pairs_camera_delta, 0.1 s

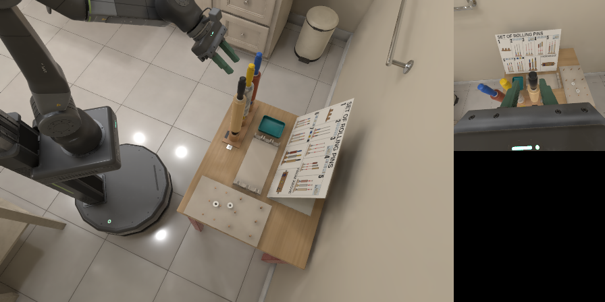R 15 -260 788, 66 53 53, -39 85 -37, 38. Base. Camera 1092, 4 -38 -92

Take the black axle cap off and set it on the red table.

position x=+2 y=+3 z=+1 rotation rx=+0.0 ry=+0.0 rz=+0.1 | base forward=+0 left=+0 turn_left=+0.0
